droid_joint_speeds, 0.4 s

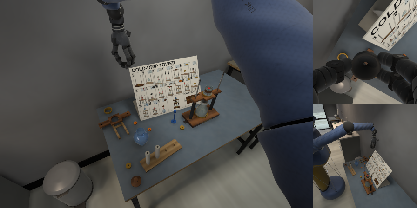R joints 117 3 -123 65 -73 36 -78, 935 32 370, 0 0 -100, -68 -73 0, 38, tips 0 -31 176, 15 29 178, -15 30 178. Torso joints 672. Base. Head -10 43. Camera 140 -16 773, 71 -13 -69, -18 -98 0

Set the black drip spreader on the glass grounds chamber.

[0.13, 0.51, 0.02, 0.60, 0.04, -0.20, 0.05, 0.85, 0.000, 0.000, 0.000, 0.000, 0.000, 0.000, 0.000, 0.000, 0.000, 0.001, 0.000, 0.000, 0.000, 0.00, 0.00]
